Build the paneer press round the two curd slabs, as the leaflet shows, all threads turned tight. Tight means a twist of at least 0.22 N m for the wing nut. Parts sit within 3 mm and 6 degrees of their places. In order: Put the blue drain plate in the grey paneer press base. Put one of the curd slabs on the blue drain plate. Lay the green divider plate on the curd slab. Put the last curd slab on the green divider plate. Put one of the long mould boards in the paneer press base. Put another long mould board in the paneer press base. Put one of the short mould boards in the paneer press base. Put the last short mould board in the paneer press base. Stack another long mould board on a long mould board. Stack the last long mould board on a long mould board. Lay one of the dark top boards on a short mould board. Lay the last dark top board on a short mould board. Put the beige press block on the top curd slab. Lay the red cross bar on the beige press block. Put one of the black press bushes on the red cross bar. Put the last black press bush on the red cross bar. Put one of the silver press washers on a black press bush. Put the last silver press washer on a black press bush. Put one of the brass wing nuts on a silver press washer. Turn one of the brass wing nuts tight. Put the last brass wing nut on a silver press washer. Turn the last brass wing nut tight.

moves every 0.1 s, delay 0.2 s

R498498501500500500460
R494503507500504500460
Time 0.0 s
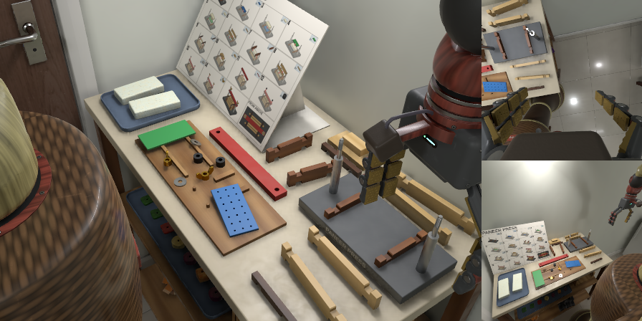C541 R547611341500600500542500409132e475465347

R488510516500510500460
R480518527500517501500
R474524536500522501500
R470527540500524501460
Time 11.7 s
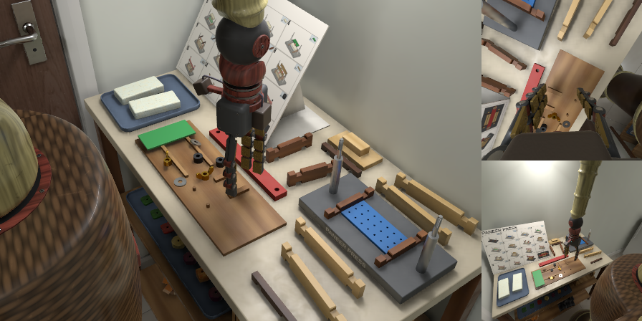C541 R496662428500600499456499410066e479490411

R471497547501484501500
R472497548501484500500
R472496548501484500500
R472496548501484501500
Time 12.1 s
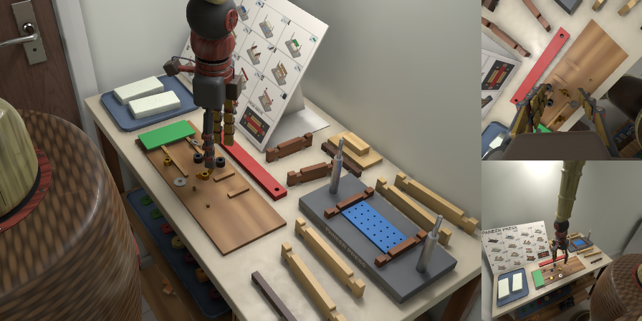C541 R482661450500600499480499402066e467491422

R471497548501484501500
R471497548501485501500
R472496548501485500500
R472496547501484500500
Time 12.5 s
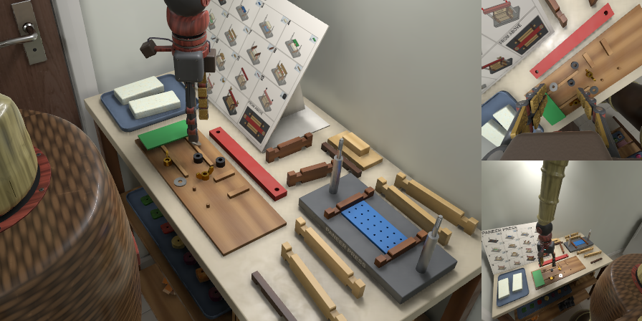C541 R470660470500600499503499400066e456494432

R471497547501484501500
R471497547501484501500
R472496546501484501500
R473496545501485500500
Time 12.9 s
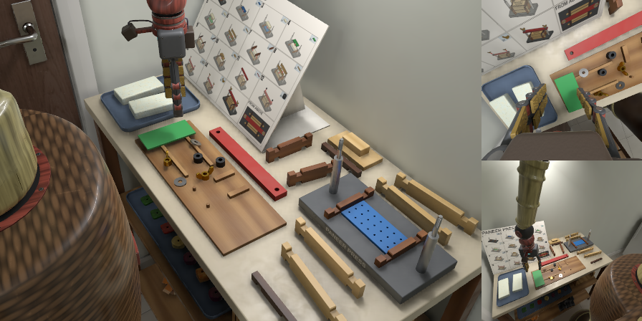C541 R460660488500600499523499403066e446498440

R476499538501487500500
R481503530501490500500
R489509517501494501500
R495512508501497501500
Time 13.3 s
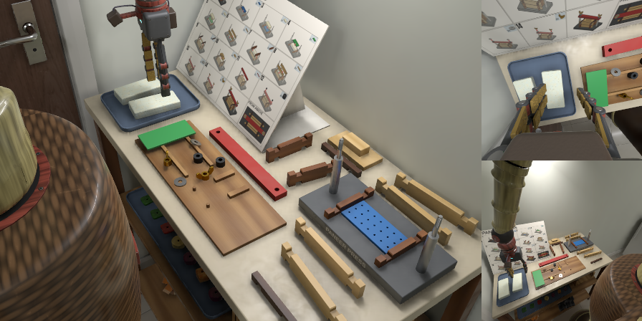C541 R451660505500600499541499409066e439504446

R499508501
hold
hold
hold
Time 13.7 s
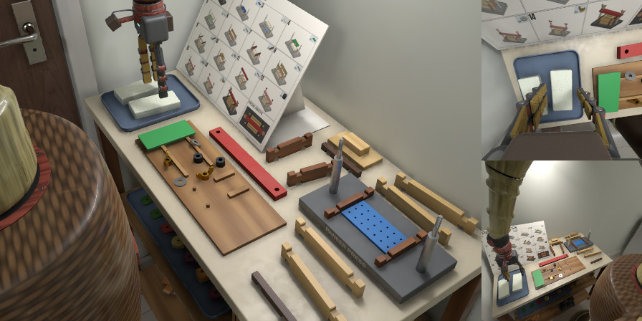C541 R449664507499600500543500410066e439508448

hold
hold
hold
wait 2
R500507498
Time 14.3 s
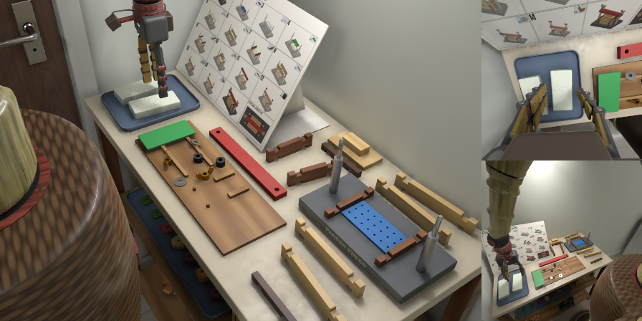C541 R449664507499600500543500410066e439508448

R500515498
R500518498
R500513500
R500512499
R500512498
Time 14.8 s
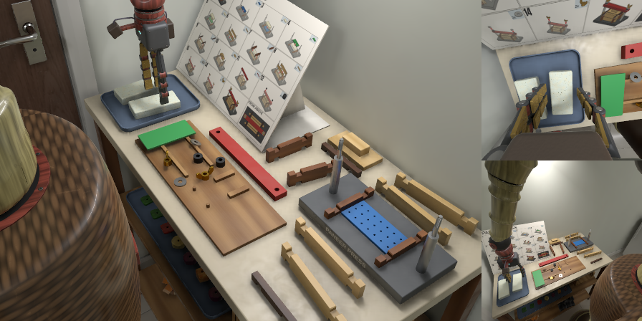C541 R450670507499600500543500410066e439513450

R499509497
R499504499
hold
hold
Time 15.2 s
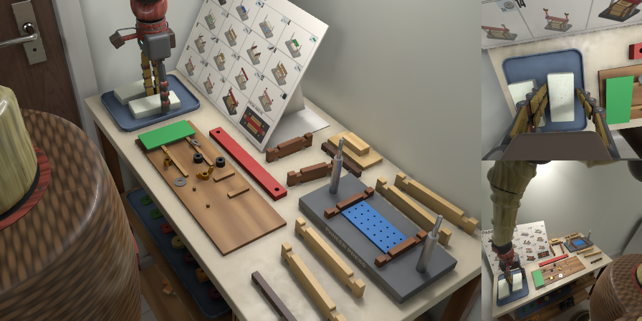C541 R450675507499600500543500410066e439516451

R500498499500500500485
hold
hold
hold
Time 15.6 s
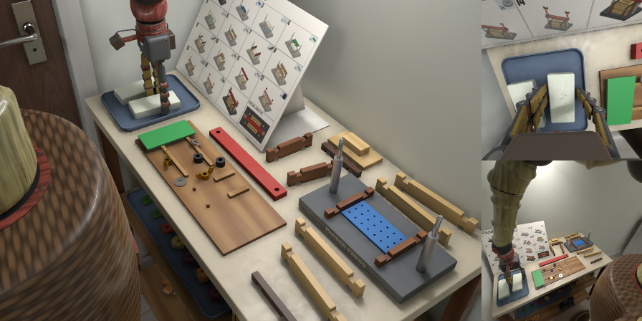C541 R450675507499600499543500410066e439517451

hold
hold
hold
hold
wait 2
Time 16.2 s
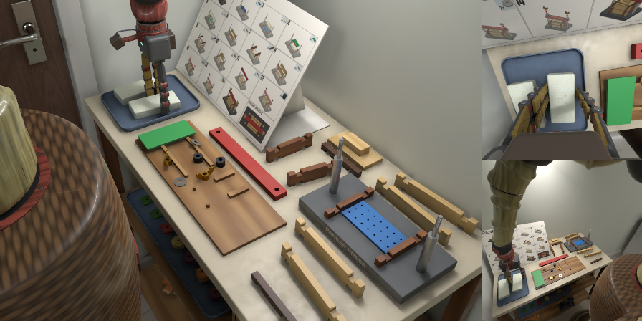C541 R450675507499600500543500410055e439517451

hold
hold
R501487497500501499500
R503477493500502499500
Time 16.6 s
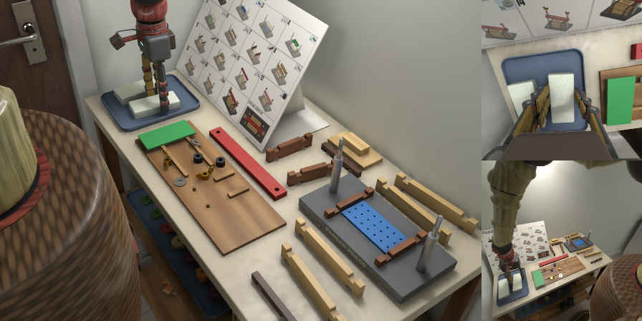C541 R450675507499600500543500410052e439517451

R510476485501505500500
R518484473500509500500
R527490463500512500500
R532491458500515500500
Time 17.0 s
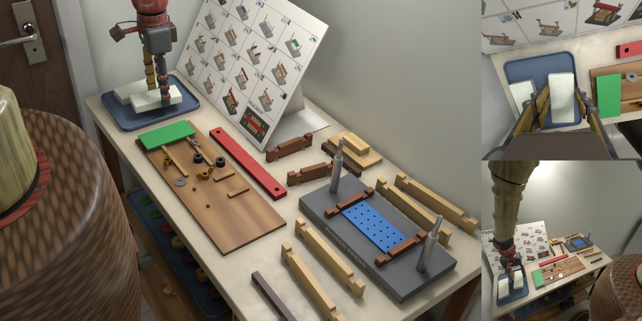C541 R454669501500600500537500407052e442509447

R534493453500516500500
R534493454500516500500
R533493453499515500500
R533493454499515500500
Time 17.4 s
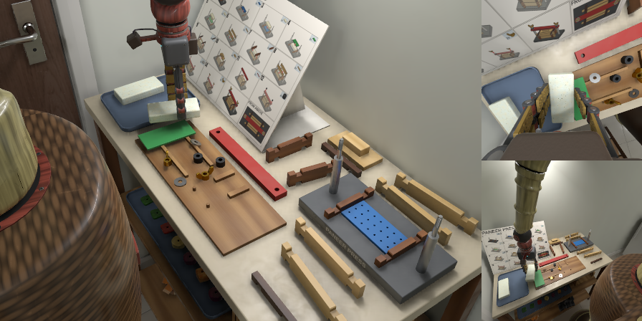C541 R467666483500600501516501401052e452502439

R533493453499516500500
R534493454499516500500
R534494453499516500500
R534494454500516500500
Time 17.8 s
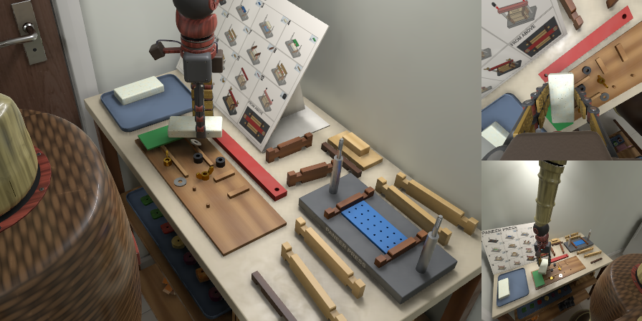C541 R481664464499600500493500400052e463497429

R534493454500516499500
R533493453499516499500
R534493454499515500500
R534494454499515500500
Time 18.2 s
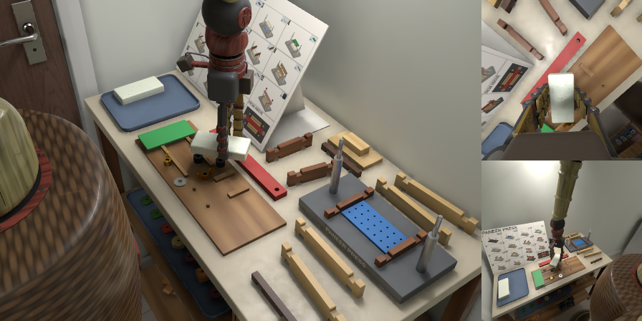C541 R497662443499600501468500405052e474493418

R535493455499516500500
R536493456499516499500
R540493459500515499500
R542494461500515500500
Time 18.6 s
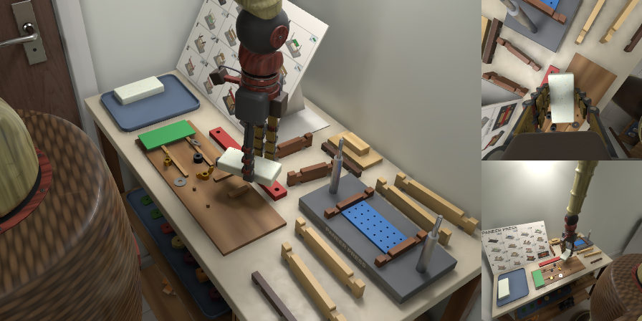C541 R512660424499600501447500415052e484491404

R547494466499515500500
R550494471499514500500
R553494477499513499500
R554494480499513499500
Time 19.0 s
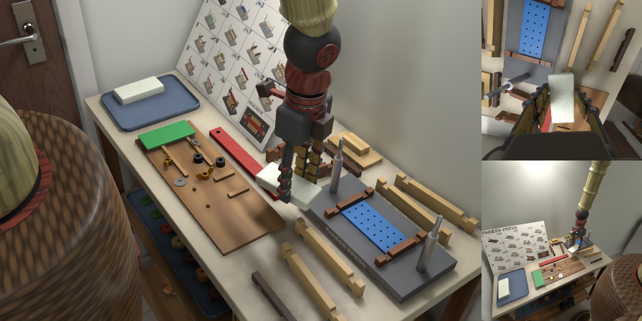C541 R531658411498600501431499428052e494492392

R554494483499512499500
R553495485500511499500
R547497487500510499500
R537501490500508500500
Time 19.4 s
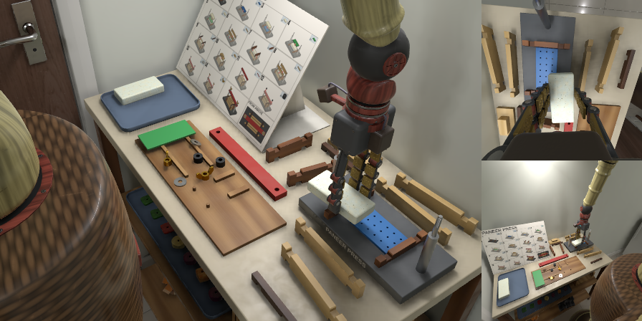C541 R553657404499600501420499441052e503496384

R522507494
R510511497500502499500
R502508499
hold
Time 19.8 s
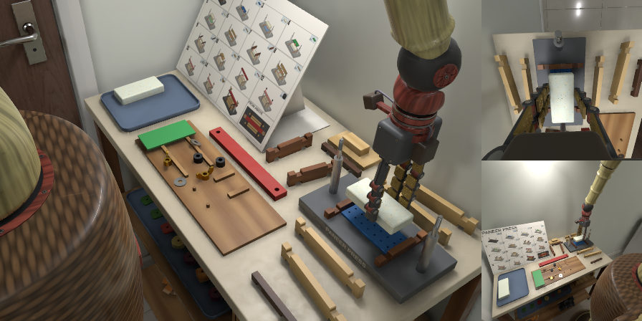C541 R561660401498600501416499446052e508502382

hold
hold
hold
hold
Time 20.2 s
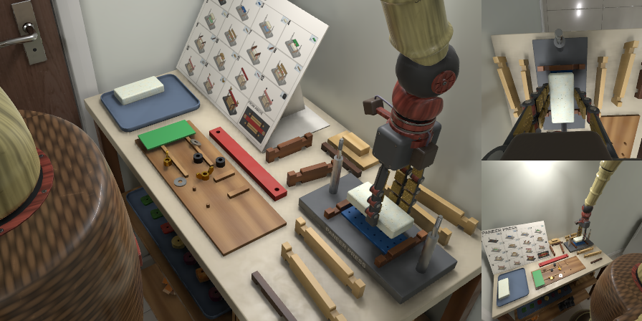C541 R561661401499600501416500446052e508502382

R499503499
R499507499
R498510499
R499510500
R499510499
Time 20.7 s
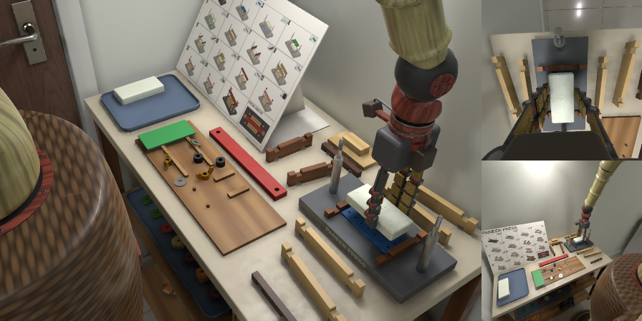C541 R561664401499600501416500446052e509505382

R499508499
R500505499
R499503499
R499501499
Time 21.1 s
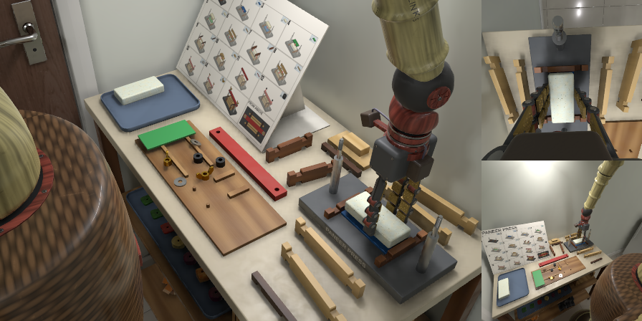C541 R561668401499600501416499446052e511508383

hold
hold
hold
R499499500500500500511
hold
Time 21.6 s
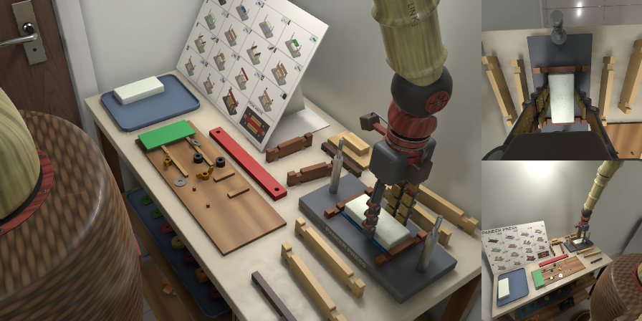C541 R561669401499600501416500446052e511509383

hold
R498499499
hold
R499498499
hold
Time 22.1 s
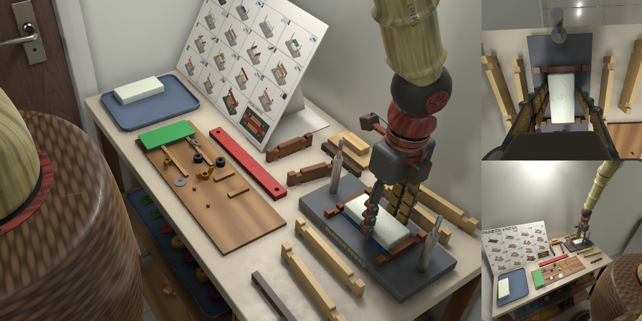C541 R561669402499600500416499446063e511509383

hold
R499485499
R497471500500499500503
R491461502500497499500
R479464505500494500500
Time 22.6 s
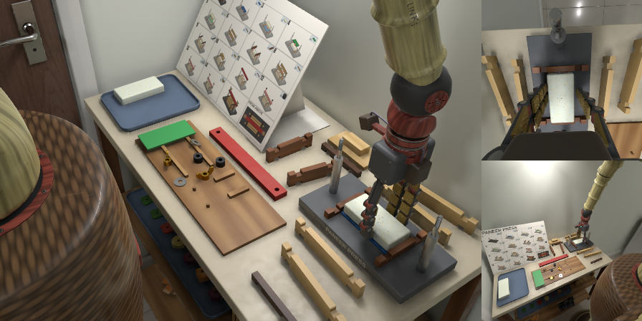C541 R561664402499600501416500445063e509504383

R466476510500490500500
R455489515500486501500
R448498518499484501500
R447500521500483501500
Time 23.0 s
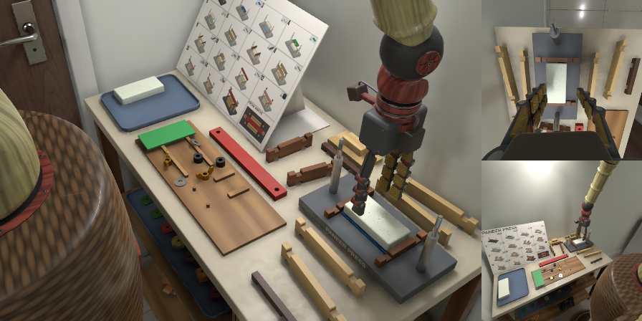C541 R548654406500600501424500435066e500493385

R447501524500482500500
R449502526500481500500
R452502529500481501500
R454502531500481501500
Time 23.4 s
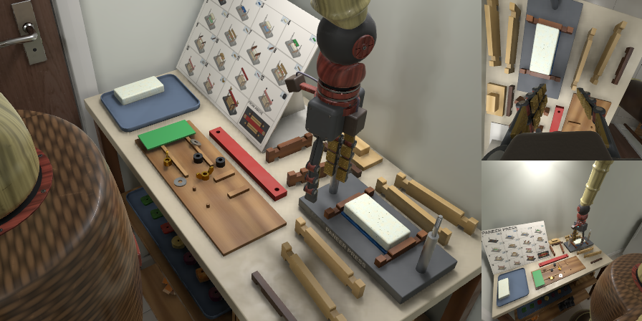C541 R527655416500600499444500417066e490489394

R457502534501480501500
R457502534501480501500
R458501534501480501500
R457501534500481500500
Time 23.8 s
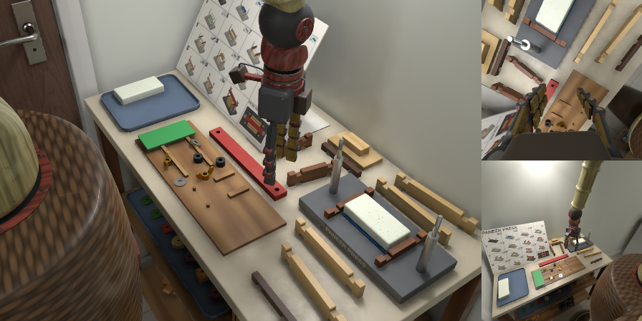C541 R509656431500600499469499405066e481489406

R458501535500481500500
R458502535501480501500
R458502535501480501500
R458502534501480501500
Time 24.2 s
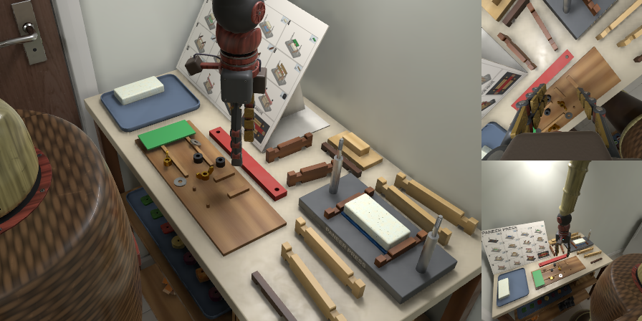C541 R492657446501600499497499400066e469489417

R458501535501480501500
R458501535501481501500
R458501535501481500500
R459502534501481500500
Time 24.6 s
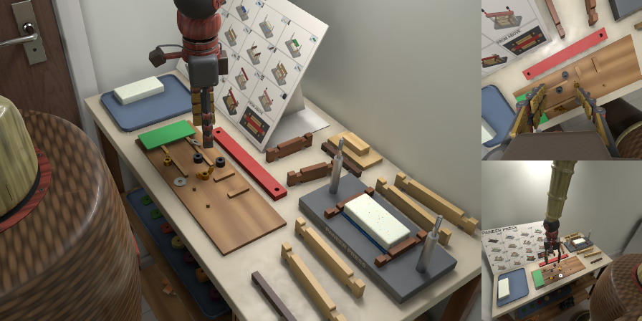C541 R474659460501600499525499403066e457491426

R464504530501483501500
R471506523500487501500
R483510514500492501500
R492513506501496501500
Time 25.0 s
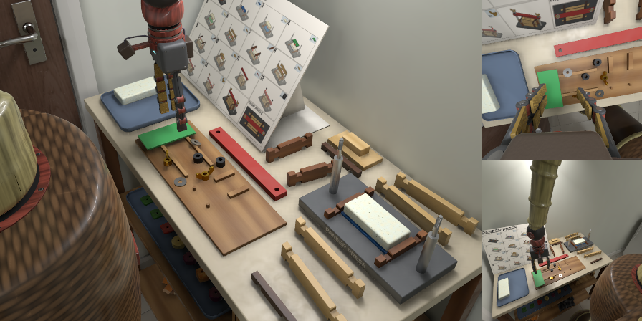C541 R459661473501600499547498412066e446495434

R498510501
hold
hold
Re501499510
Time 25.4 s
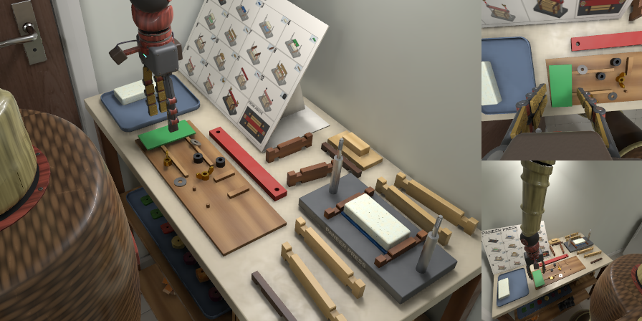C541 R458665475500600499551499414066e446499437

R499498499
hold
hold
R500508499
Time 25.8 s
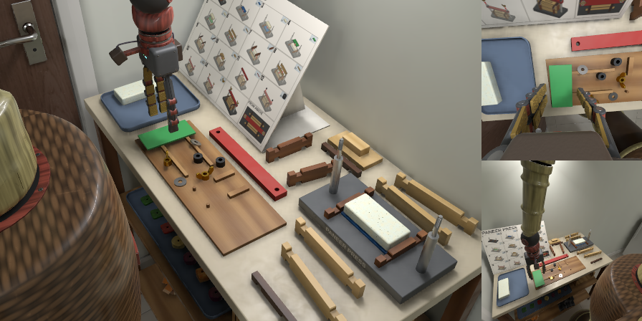C541 R457665475500600500551500414066e446498438

R500517499
R499518498
R500512499501500499500
R500508499
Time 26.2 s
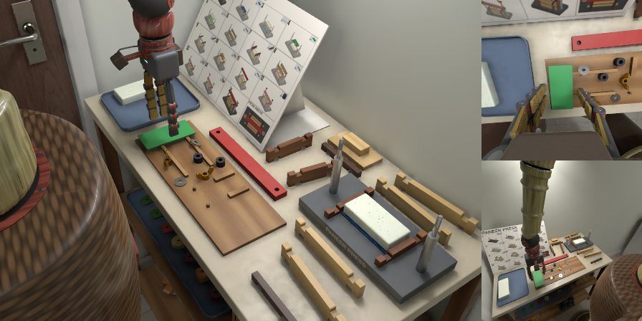C541 R457671475500600499551499414066e447503440

R499507498
hold
hold
R500498499
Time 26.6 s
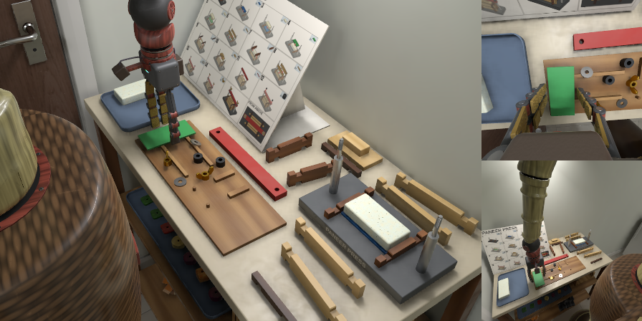C541 R457674475501600500551500414066e447506441

R500499499500500500483
hold
hold
hold
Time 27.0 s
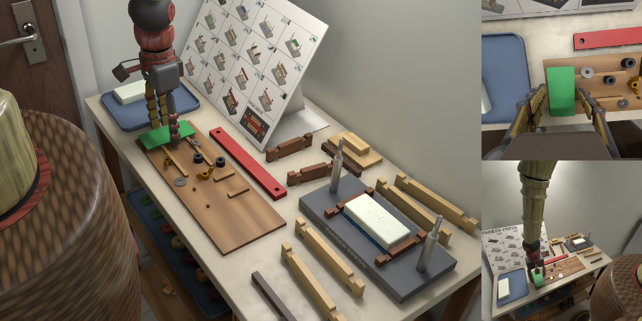C541 R458674476501600500551500414066e447506441

hold
hold
hold
hold
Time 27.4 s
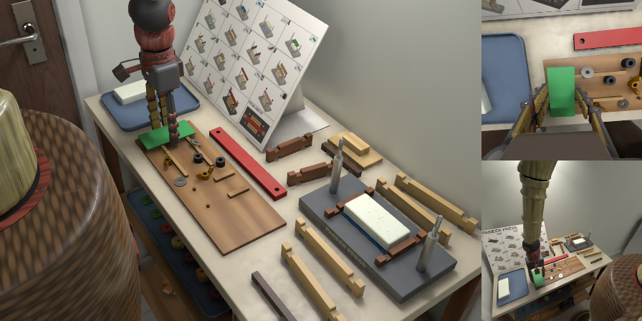C541 R458674476501600500551500414057e447506441

hold
hold
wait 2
R501487497500501500504
R503477494500502500500
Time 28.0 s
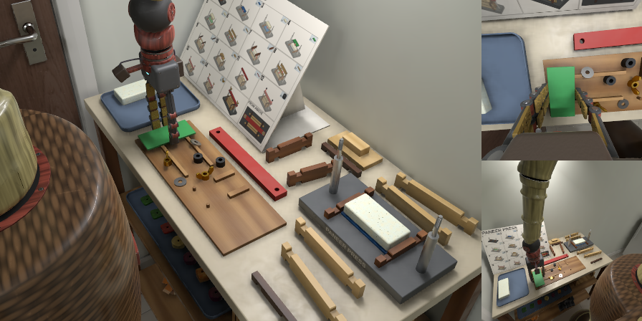C541 R458674475501600500550499414056e447506441

R511476487500506500500
R519484477500511500500
R528490468500516500500
R534492463500518500500
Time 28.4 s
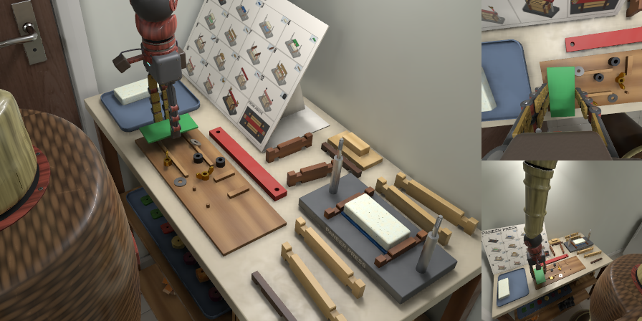C541 R463666469501600500540500409056e450499436

R536493461500520500500
R536493461499520500500
R535493460499520500500
R535493460499520499500
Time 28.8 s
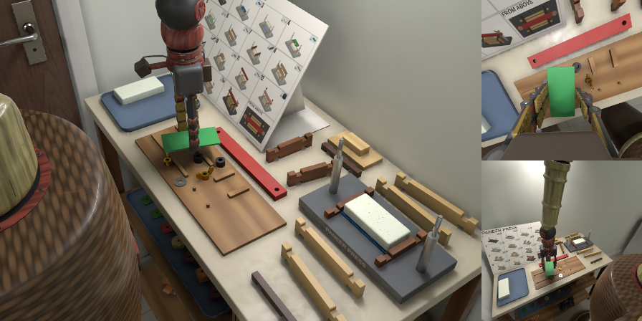C541 R478664453500600500513500401056e461495427

R536492460500520499500
R536492461500520499500
R536493461499520500500
R536493461499520500500
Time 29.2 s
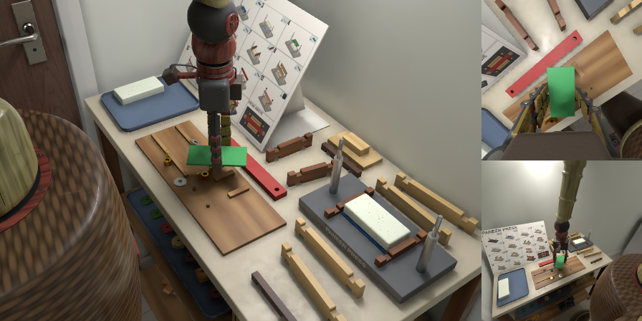C541 R493662437500600500484500401056e473492416

R536493461499520500500
R537493461499519499500
R539493462499519499500
R543492465500520499500
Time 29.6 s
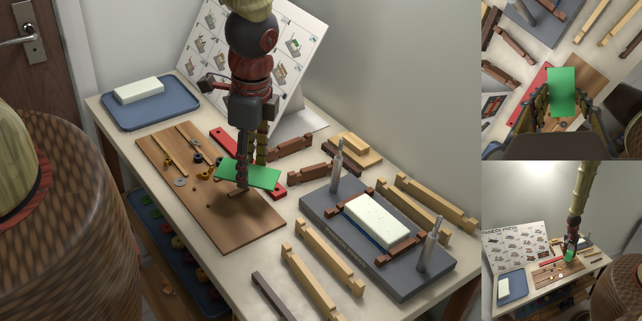C541 R508660421500600500458500409056e483490403

R547493469500520500500
R552493474499519500500
R555494481499517500500
R557494487499516499500
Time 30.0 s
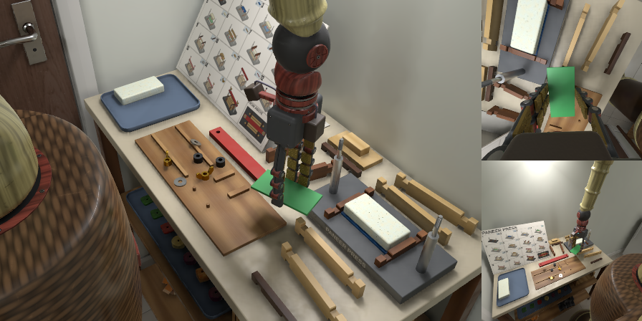C541 R528657409499600500434499425056e492490391

R557494491499514499500
R555494493500513499500
R548497495500512499500
R538501496500509499500
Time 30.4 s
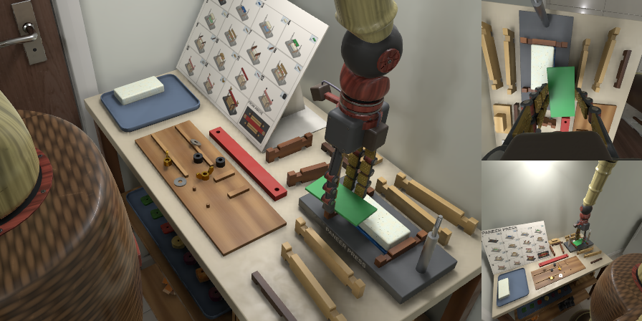C541 R548656405499600500422499438056e501495385

R523507497500506499500
R511511498
R503509499
hold
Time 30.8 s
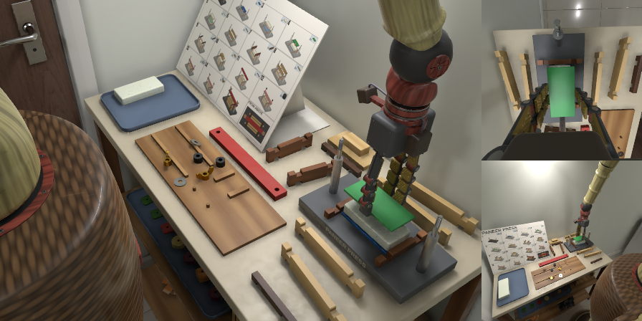C541 R560659404499600500416499446056e506501384

hold
hold
hold
hold
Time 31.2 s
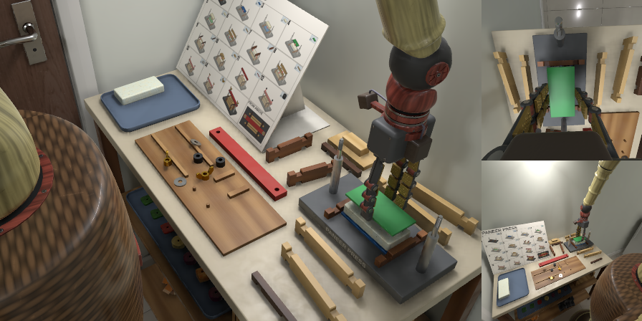C541 R560660404499600500416499446056e507501384

R499503500
R498507500
R498510499
R499509499
R499506499
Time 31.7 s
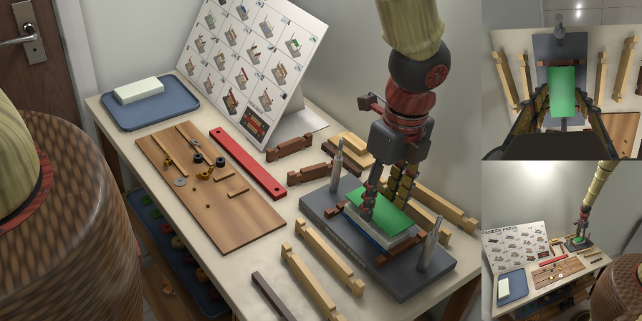C541 R560663404499600500416499445056e508504384

R500503499
hold
hold
hold
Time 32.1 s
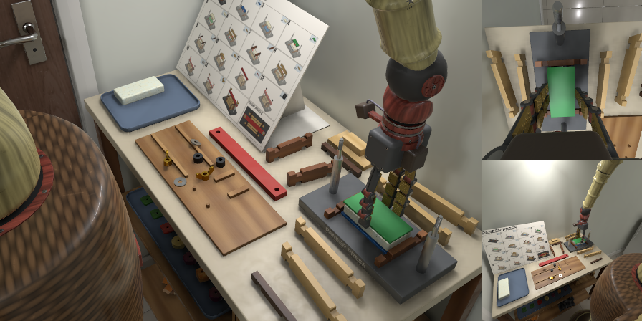C541 R560665404499600500416499445056e509506385

hold
R499499499500500500510
R499499500500500500507
R498498500
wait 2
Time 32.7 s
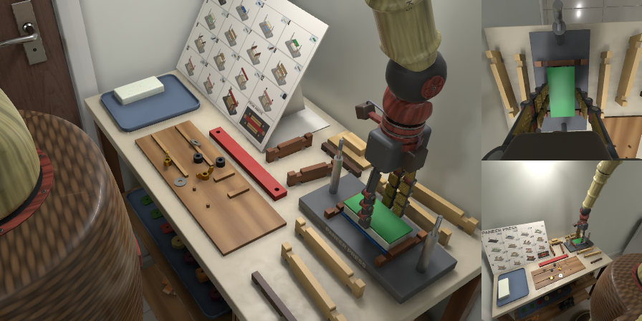C541 R559665404499600499416499445057e509506385

hold
hold
hold
R497488499500500500503
R493479499500499500500
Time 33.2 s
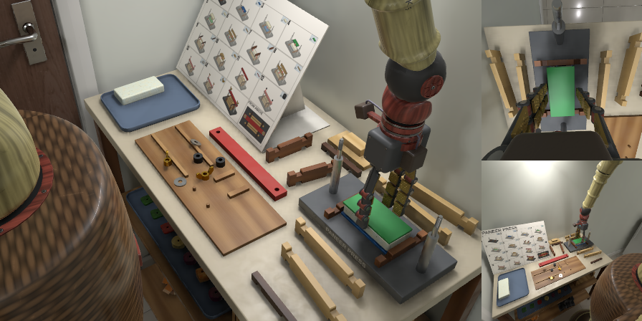C541 R559665404499600500416499445063e508505385

R482479501500497499500
R468488503500495500500
R455495505500492500500
R448497506500491500500
